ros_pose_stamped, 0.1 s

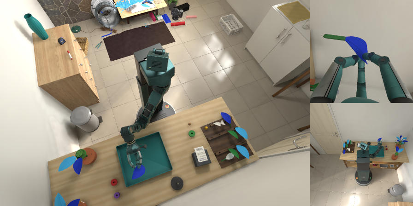R 511 -389 328, 98 -16 6, -8 -13 99, 1, tips 0 -7 152, 10 6 153, -7 4 152. Base. Camera 614 -299 1478, -37 17 -92, 43 90 -1
pose: {position: {x: 0.5109, y: -0.3894, z: 0.3277}, orientation: {x: 0.553, y: 0.404, z: 0.510, w: 0.521}}
gripper: {position: 0.0014}
thumb: {thumb_x: 0.0000, thumb_y: -0.0069, thumb_z: 0.1515}
index: {index_x: 0.0105, index_y: 0.0061, index_z: 0.1527}
middle: {middle_x: -0.0069, middle_y: 0.0040, middle_z: 0.1525}
base: {forward: 0.0000, left: 0.0000, turn_left: 0.000}

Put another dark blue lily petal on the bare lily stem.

pose: {position: {x: 0.4733, y: -0.4407, z: 0.3265}, orientation: {x: 0.579, y: 0.370, z: 0.481, w: 0.545}}
gripper: {position: 0.0000}
thumb: {thumb_x: -0.0010, thumb_y: 0.0011, thumb_z: 0.1475}
index: {index_x: -0.0025, index_y: 0.0001, index_z: 0.1457}
middle: {middle_x: 0.0011, middle_y: -0.0020, middle_z: 0.1475}
base: {forward: 0.0001, left: 0.0000, turn_left: 0.000}
